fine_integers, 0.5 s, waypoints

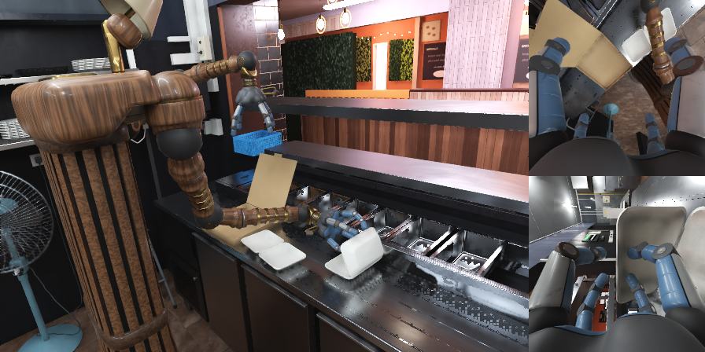R 620 -451 158, -3 -100 -2, 71 0 -71, 60, tips 0 -40 179, 39 0 179, 0 40 179, -40 0 179. L 585 66 527, 0 0 -100, 0 -100 0, 195, tips 0 110 179, 110 0 179, 0 -110 179, -110 0 179. Camera -311 -1097 791, 59 74 -32, 76 -64 -9
62045,-45085,15825,7644,17791,-17617,5951,0,-3951,17894,3937,-14,17892,15,3960,17895,-3972,29,17900,58460,6627,52711,-31411,-3,31,19540,0,10975,17884,10976,3,17882,0,-10969,17886,-10984,4,17878

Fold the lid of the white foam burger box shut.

62145,-38196,17059,8295,19341,-16374,5981,0,-3939,17894,4022,5,17904,35,4007,17910,-3991,41,17896,58440,6703,52718,-31404,-3,16,19540,0,10975,17884,10976,3,17882,0,-10969,17886,-10984,4,17878
